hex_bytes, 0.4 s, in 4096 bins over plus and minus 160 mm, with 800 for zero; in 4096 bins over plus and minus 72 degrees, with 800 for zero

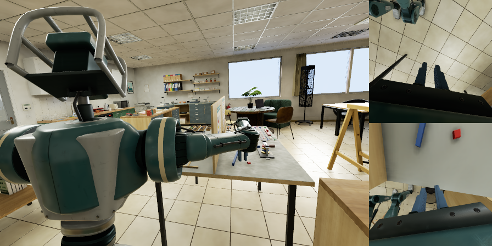R 310 399 889, 0 100 0, 99 0 12, 22. L -627 380 747, 0 100 0, -100 0 6, 19. Base. Camera 492, -1 19 98, 100 7 0

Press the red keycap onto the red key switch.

800800800800800800CD8800800800800800800D3DCD65A07FD
